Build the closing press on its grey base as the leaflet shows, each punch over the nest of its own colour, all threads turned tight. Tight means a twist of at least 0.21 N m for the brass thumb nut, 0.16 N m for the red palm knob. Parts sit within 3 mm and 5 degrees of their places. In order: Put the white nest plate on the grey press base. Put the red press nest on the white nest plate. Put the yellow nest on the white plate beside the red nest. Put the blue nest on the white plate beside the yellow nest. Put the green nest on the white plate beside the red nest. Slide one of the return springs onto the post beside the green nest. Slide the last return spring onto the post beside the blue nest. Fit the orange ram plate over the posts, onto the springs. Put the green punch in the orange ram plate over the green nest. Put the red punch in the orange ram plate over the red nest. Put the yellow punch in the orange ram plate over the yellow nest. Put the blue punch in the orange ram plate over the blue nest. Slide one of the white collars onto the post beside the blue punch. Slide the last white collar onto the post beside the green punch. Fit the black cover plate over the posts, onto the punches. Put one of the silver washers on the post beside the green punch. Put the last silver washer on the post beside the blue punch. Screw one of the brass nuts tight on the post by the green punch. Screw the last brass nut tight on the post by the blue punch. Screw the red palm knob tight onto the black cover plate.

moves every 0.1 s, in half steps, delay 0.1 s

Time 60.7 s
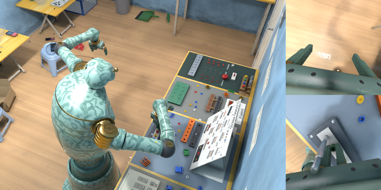C547 R523862519500600500572500431014e528806447 L412849693509597524593500463110e363787622

R501504498
hold
hold
R500500500
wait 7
R500500500500500500510
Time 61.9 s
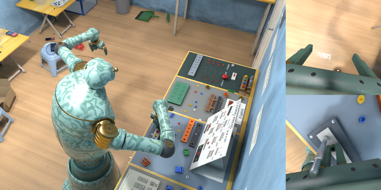C547 R523863519500600500572500431014e528807447 L412849693509597524593500463110e363787622

R500500500500500500509
hold
hold
R498494499
R499482497
R500472489500502500500
